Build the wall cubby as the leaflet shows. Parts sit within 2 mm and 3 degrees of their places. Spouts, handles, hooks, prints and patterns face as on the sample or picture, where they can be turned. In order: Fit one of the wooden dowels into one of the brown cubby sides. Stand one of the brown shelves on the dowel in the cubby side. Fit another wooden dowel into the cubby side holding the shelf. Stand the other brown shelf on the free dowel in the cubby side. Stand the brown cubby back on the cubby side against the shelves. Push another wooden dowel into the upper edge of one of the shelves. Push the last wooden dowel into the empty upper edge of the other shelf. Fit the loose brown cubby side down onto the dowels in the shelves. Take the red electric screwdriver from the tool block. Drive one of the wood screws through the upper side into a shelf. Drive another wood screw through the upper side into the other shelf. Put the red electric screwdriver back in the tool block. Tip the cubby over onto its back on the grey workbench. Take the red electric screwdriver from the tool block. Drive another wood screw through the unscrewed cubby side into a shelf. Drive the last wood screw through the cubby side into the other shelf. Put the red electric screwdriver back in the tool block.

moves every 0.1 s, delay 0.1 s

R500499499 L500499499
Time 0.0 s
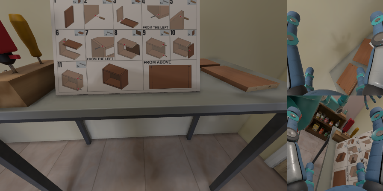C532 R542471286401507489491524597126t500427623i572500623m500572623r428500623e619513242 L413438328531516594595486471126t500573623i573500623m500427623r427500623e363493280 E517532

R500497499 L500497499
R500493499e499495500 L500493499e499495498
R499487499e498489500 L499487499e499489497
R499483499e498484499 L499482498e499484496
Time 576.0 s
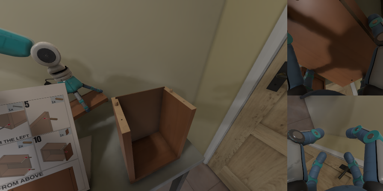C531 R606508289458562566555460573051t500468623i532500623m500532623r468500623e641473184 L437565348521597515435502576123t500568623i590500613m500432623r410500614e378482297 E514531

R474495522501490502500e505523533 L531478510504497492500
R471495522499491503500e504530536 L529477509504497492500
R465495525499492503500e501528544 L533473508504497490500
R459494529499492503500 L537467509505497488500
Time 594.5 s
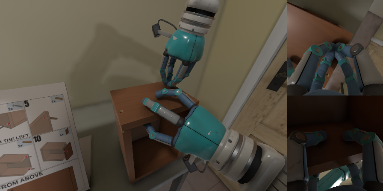C531 R506536298431498573450429451045t500469623i529500623m500528623r471500623e602542219 L518531320481597518497481598002t500508623i507500624m500493623r494500623e458464312 E514531

Rt500501501i500500501 L499509499
L499511499
Ri499500500 L498513499r503500498
Rt500501500 L498515499
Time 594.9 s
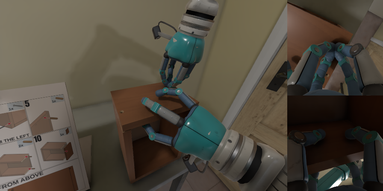C531 R506536298431498573450429451045t500470624i530500624m500529623r471500623e602542219 L518533320481597518497481598001t500508623i507500623m500493622r494500622e458465312 E514531

L498517499t500497498m500503499
L498517499
hold
Lt500497498i495500498m500502500r502500500
hold
R502499500 L497514499
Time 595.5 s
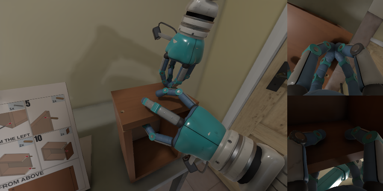C531 R506536298431498573450429451045t500471623i529500623m500529623r471500623e602543219 L519533320481596519497480598001t500508622i507500623m500493621r494500621e458465313 E514531

R509499493 L497503498
R517500485 L493493496m500501499r501500499
R520500479 L478489490
R520499476 L463488483
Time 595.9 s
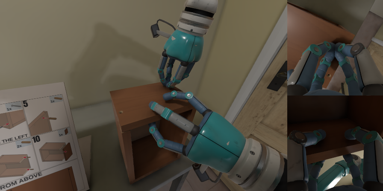C531 R513536291431499573450429451045t500471623i529500623m500529623r471500623e606541211 L512530317481596518497481598003t500508622i507500623m500492621r493500622e454463313 E514531

R518498479 L455493479m500503499r503500499
R514499484 L454497480t500501500i500500501m500496502r496500502
R508500492 L455499481
R502499497 L458500481m500497501r497500501
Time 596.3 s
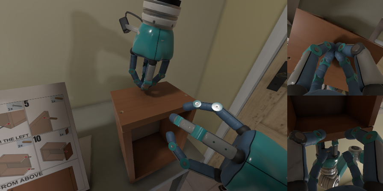C531 R518536285431498573450429451045t500471623i529500623m500529623r471500623e611539202 L495529310481597518497481598006t500509623i508500624m500489623r490500623e436461316 E514531

L465503484m500500501r500500501
L475506489m500501500r501500500
L488509494t500504499i500500498m500499499r499500499
L497510498t500493493i484500488m500515490r515500489
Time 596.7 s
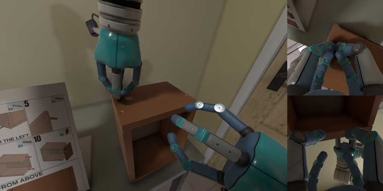C531 R518536285431498573450429451045t500471623i529500623m500529623r471500623e611539202 L484532305481597518497481598007t500510623i507500624m500490623r491500623e427462317 E514531

Lt500482486i471500475m500527479r527500478
Lt500476481i467500466m500531472r531500471
Lt500485489i475500478m500522482r522500482
Lt500492495i483500488m500514491r514500491
L501502500t500498499i492500495m500505497r505500497
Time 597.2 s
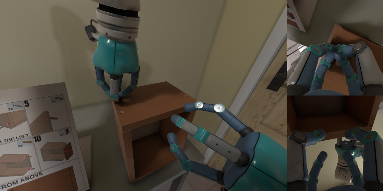C531 R518536285431498573450429451045t500471623i529500623m500529623r471500623e611539202 L483533305481596518497481598001t500507619i504500620m500493619r495500619e427462317 E514531

Lt500504502i500500501m500497502r497500502
R500500501
Lm500497501
Lr498500501
Lt500489493i485500488m500512491r512500491
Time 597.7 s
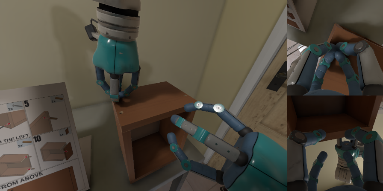C531 R518536285431498573450429451045t500471623i529500623m500529623r471500623e610539202 L484533305481596518497481598006t500511621i505500621m500491620r494500620e427462317 E514531

Lt500480485i473500475m500524480r524500479
Lt500479483i470500470m500528475r527500474
Lt500486490i478500481m500519485r519500484
L501504500t500493495i486500490m500511493r511500493
L501507500t500500499i495500498m500502500r502500500
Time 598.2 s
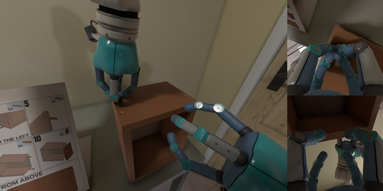C531 R518536285431498573450429451045t500471623i529500623m500529623r471500623e611539202 L483533305480596518497481598001t500507619i504500619m500493618r495500618e427463317 E514531

L501509500t500505502i502500502m500495503r495500503
L501512501i502500502
L500516501i502500502m500495503
L500518500t500497499i498500500m500499501r500500501
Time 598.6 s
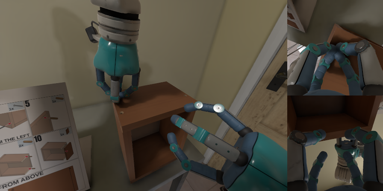C531 R518536286431498573450429451045t500471623i529500623m500529623r471500623e611540202 L484534305481596519497481598006t500511620i505500619m500492617r494500618e428463317 E514531

R501499502 L500519500t500486492i483500489m500514492r514500491
L500519500498500500500t500477484i472500476m500525480r525500479
Lt500477484i469500474m500527478r527500477
Lt500479486i470500476m500527480r526500479
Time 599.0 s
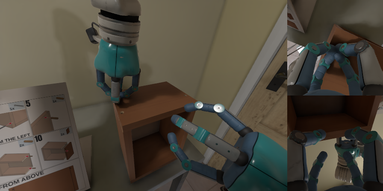C531 R518536286431498573450429451045t500471623i529500623m500529623r471500623e611539202 L484534305481596519497480598001t500507618i504500617m500493616r496500617e428464317 E514531

L500516500t500479486i470500476
L500506500t500479486i469500476m500528480r527500478
L503495501i469500475m500528479
R500499501 L517489507t500478484i468500473m500529477r528500476
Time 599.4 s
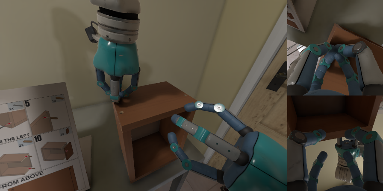C531 R518536286431498573450429451045t500471623i529500623m500529623r471500623e611539202 L484533305481597517497482598000t500507620i504500620m500493619r496500619e427463317 E514531

L533486514i468500470
L543490517i467500469m500530475e537496498
L539495516t500477483r529500474
L520498509
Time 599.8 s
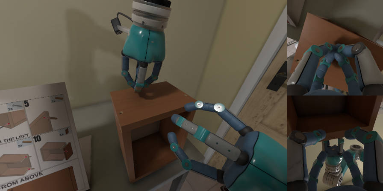C531 R518536286431498573450429451045t500471623i529500623m500529623r471500623e610539202 L499529312480597517497482598000t500507621i503500621m500494619r496500619e440461316 E514531

Lm500530474
hold
L500499499500500500500t500480485i470500474m500526479r525500479
L505499501t500486490i478500483m500519487r518500487
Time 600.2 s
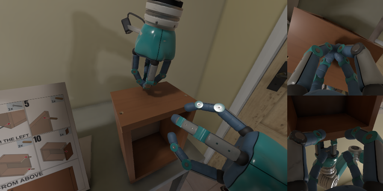C531 R518536286431498573450429451045t500471623i529500623m500529623r471500623e611539202 L501529312481597517497482598000t500507621i504500621m500493620r496500620e442462316 E514531

L515499506t500493495i486500491m500510494r510500494
L526499511t500500499i496500498m500501500r501500500
L535501514t500501500i498500500m500498501r498500501
L535504514i498500499m500499500
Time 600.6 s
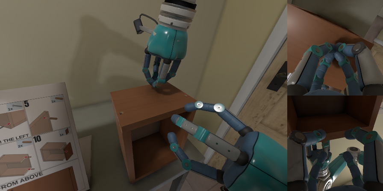C531 R518536286431498573450429451045t500471623i529500623m500529623r471500623e611539202 L513530317480597517497482598006t500510622i505500623m500490621r493500621e451463314 E514531

L524510510
L511511505t500498499i497500498
L503506501501500499500r501500499
hold
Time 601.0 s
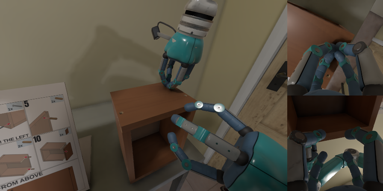C531 R518536286431498573450429451045t500471623i529500623m500529623r471500623e611539202 L518533320481597517497482598006t500510622i505500622m500491620r494500621e458466313 E514531

hold
hold
L500506500t500497499
L501509500r501500500
L501511500m500501501
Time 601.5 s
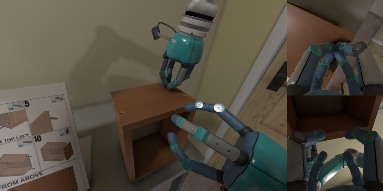C531 R518536286431498573450429451045t500471623i529500623m500529623r471500623e611539202 L518533320481596518497481598005t500510622i505500622m500491620r494500620e458466313 E514531

L500514500i496500499
L500516500
L500518500
L500519500
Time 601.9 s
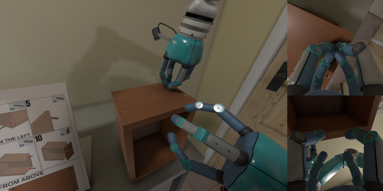C531 R518536286431498573450429451045t500471623i529500623m500529623r471500623e611539202 L518533320481596518497481598005t500509622i506500622m500491620r494500620e458467313 E514531

hold
Lt500497499
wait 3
Lt500495497i492500497m500503499r504500499
L499515500t500485491i478500486m500518490r517500489
L499503500t500476482i467500472m500529477r528500476
L494492497t500475481i465500468m500531474r530500473
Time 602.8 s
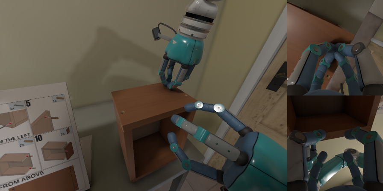C531 R518536286431498573450429451045t500471623i529500623m500529623r471500623e611539202 L518533320481596518497481598000t500507621i504500621m500493619r495500620e458467313 E514531

L479486490
L462485483e464486509
L453492479i466500468m500530474e460487508
L452497479
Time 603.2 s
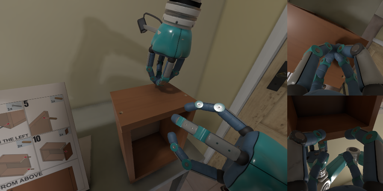C531 R518536286431498573450429451045t500471623i529500623m500529623r471500623e611539202 L502529313481597518497481598000t500506621i504500621m500494620r496500619e445462316 E514531

L454499479
L457501481
L466505485t500480485i470500474m500526479r525500479
L478509490t500486490i477500483m500519487r518500487
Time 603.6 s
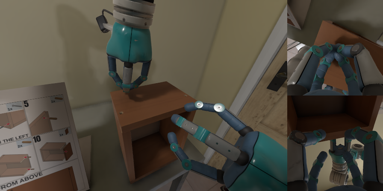C531 R518536286431498573450429451045t500471623i529500623m500529623r471500623e611539202 L486530306481597518497481598000t500506621i504500622m500494620r496500620e429461317 E514531

L491511495t500493495i486500491m500510494r510500494
L498510498t500500499i495500498m500501500r501500500
L500505500t500501499i498500498m500498500r498500500
Li498500499m500499500r499500500
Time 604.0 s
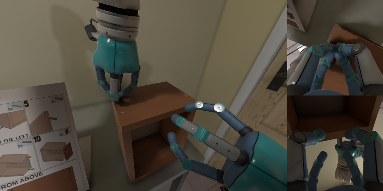C531 R518536286431498573450429451045t500471623i529500623m500529623r471500623e611539202 L484533305481597518497481598005t500510622i505500622m500492620r494500620e427462317 E514531

Lm500499500
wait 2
L500506499
L500509500
L500511500t500498499
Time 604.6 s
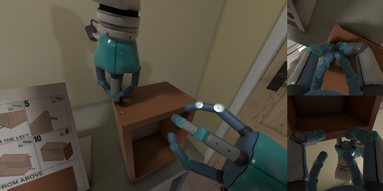C531 R518536286431498573450429451045t500471623i529500623m500529623r471500623e611539202 L484533305481596518497481598005t500510622i505500621m500491620r494500620e427463317 E514531

L500514500
L499516500m500499501
L499518500
L499519500t500497499
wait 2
L500500502500500500500t500487493i482500490m500514493r514500492
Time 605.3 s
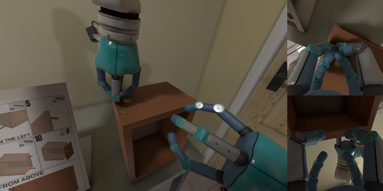C531 R518536286431498573450429451045t500471623i529500623m500529623r471500623e611539202 L484533306481596519497480598005t500509622i505500620m500491619r494500619e428463317 E514531

Lt500478485i471500477m500526481r526500480
Lt500475481i467500468m500531474r530500473
Li467500469
Lt500477482r529500474
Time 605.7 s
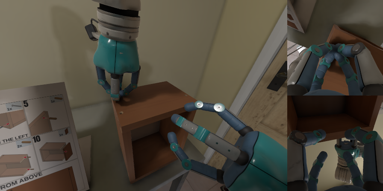C531 R518536286431498573450429451045t500471623i529500623m500529623r471500623e611539202 L484533306481596519497480598000t500506621i504500621m500493619r496500619e427462317 E514531

hold
Lt500481485i471500475m500525480r525500479
Lt500487490i478500484m500518488r518500487
Lt500493495i487500492m500510495r509500494
Lt500500499i496500498m500500501r500500501
Lt500501500i499500500m500498501r498500501
hold
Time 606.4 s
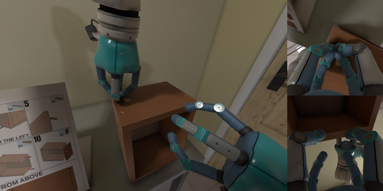C531 R518536286431498573450429451045t500471623i529500623m500529623r471500623e611539202 L484533306481596519497480598004t500509622i505500621m500492620r494500620e427462317 E514531

hold
hold
hold
hold
hold
Lt500498499m500499500
hold
hold
Lm500499501
Lr501500500
hold
hold
hold
Lt500497499
hold
hold
Lm500500501r502500500
hold
hold
hold
hold
hold
hold
Lr502500500
hold
Lt500497499
hold
hold
Li497500499
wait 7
Lm500501501
Lt500496499
hold
hold
hold
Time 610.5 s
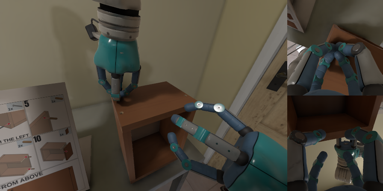C531 R518536286431498573450429451045t500471623i529500623m500529623r471500623e611539202 L484533306481596519497480598005t500509623i505500622m500491621r494500621e427462317 E514531

L504494502t500497498
L511488505
L525489510m500501499
L537494514499500500500m500502499
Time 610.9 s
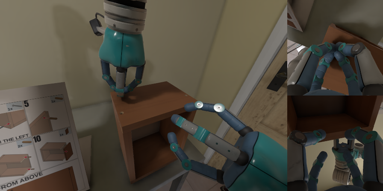C531 R518536286431498573450429451045t500471623i529500623m500529623r471500623e611539202 L492530309481596519497480598006t500509623i506500623m500490622r494500621e432461317 E514531

L542497516
L543498517
L542499517500500500500
L540499516i496500498
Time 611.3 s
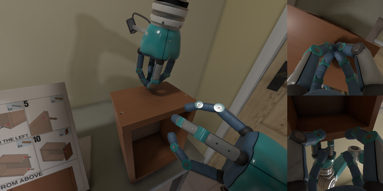C531 R518536286431498573450429451045t500471623i529500623m500529623r471500623e611539202 L510529316480597517497482598006t500509623i506500623m500490622r494500621e448463315 E514531

L531502512m500503499
L521506508
L510509504
L503509501
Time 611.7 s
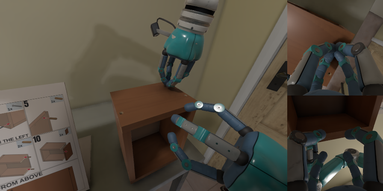C531 R518536286431498573450429451045t500471623i529500623m500529623r471500623e611539202 L518532319481597517497482598006t500509623i505500623m500490622r494500622e457466312 E514531

L500506500
L499504500499500500500
hold
hold
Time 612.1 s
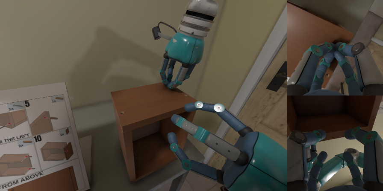C531 R518536286431498573450429451045t500471623i529500623m500529623r471500623e611539202 L518533320481597517497482598005t500509623i505500623m500491621r494500621e458467313 E514531

hold
L499507499
L499509500
L499512500
L499515500
L499517500
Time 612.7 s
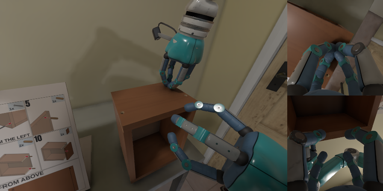C531 R518536286431498573450429451045t500471623i529500623m500529623r471500623e611539202 L519533320481597518497481598004t500509623i506500622m500492620r494500621e458467313 E514531

L499519500
hold
hold
R510499494 L499507500t500498499i497500499m500500501r500500501
R520498490498500499500 L498494500499500500500t500502500i503500501m500496502r495500502
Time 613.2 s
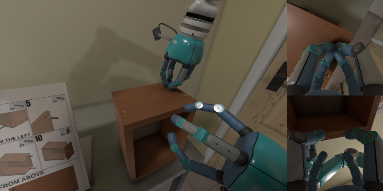C531 R520536284431498573450429451045t500471623i529500623m500529623r471500623e612539200 L519533320481597517497482598004t500509623i506500622m500492620r495500621e458467313 E514531

R523490502494501495500 L494480502501500498500t500507500i510500501m500491502r490500502e487485503
R522483518490502491500 L487469504503500494500t500508500i513500501m500491502r489500502e476479506
R520480529487503489500 L477473509505501489500i510500501e459481509
R519480533487503489500 L468481514507501486500r494500501
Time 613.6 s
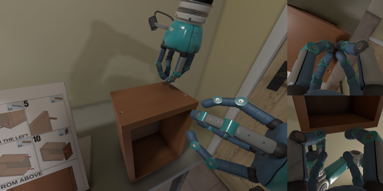C531 R528532288433513573442429460045t500471623i529500623m500529623r471500623e627522215 L515524321487597520496479598018t500516623i515500623m500484622r486500623e447460315 E514531

R518480532487503489500 L464484514508501484500r497500500
R519480532487503488500 L464484513508501484500
R519480532486503488500 L465484514508501484500
R518480532486503489500 L465485514508501484500
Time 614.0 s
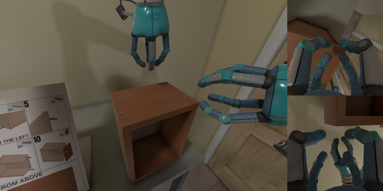C531 R537525302441538571429434477045t500471623i529500623m500529623r471500623e633494236 L500518328510594531491469595023t500518623i518500623m500482623r482500623e420458315 E514531

R518480531487503489500 L466485513508501484500
R517480529488503489500 L467486512508500485500
R513483523490502492500 L473489510506500488500
R510488517493502494500 L481491508504501492500
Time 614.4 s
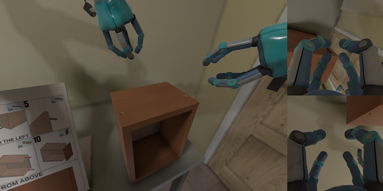C531 R545517316453561564418443493045t500471623i529500623m500529623r471500623e631470246 L486512335533584542483461591023t500518623i518500623m500482623r482500623e396459308 E514531

R506493509496501497500 L491495504503501496500
hold
R500499499
L500498499
